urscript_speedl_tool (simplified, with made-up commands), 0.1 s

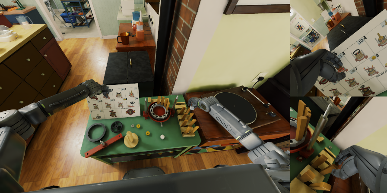R 332 649 417, 0 100 0, -5 0 100, 21, tips 13 22 104, 20 56 106, 5 56 105, -8 34 56, -17 33 50. L -264 561 459, 5 100 2, 16 1 -99, 20, tips 12 -23 105, 20 -55 106, 5 -56 105, -8 -33 56, -18 -33 50. Base. Head -6 52. Camera 788, 0 78 62, 100 0 0

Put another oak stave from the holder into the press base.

right: speedl(in_tool([-0.002, 0.000, 0.043, 0.00, 0.00, 0.00]), a=5)
right: rq_move(215)
right: set_thumb([0.000, 0.000, 0.000])
right: set_index([0.000, -0.013, 0.001])
right: set_middle([0.000, -0.009, 0.000])
right: set_ring([0.000, 0.000, 0.000])
right: set_little([0.000, 0.000, 0.000])
left: speedl(in_tool([0.000, 0.000, 0.000, 0.00, 0.00, 0.00]), a=5)
left: rq_move(191)
left: set_thumb([0.000, 0.000, 0.000])
left: set_index([0.000, 0.000, 0.000])
left: set_middle([0.000, 0.000, 0.000])
left: set_ring([0.000, 0.000, 0.000])
left: set_little([0.000, 0.000, 0.000])
set_base([0.000, 0.000, 0.00])
set_head([0.00, 0.00])
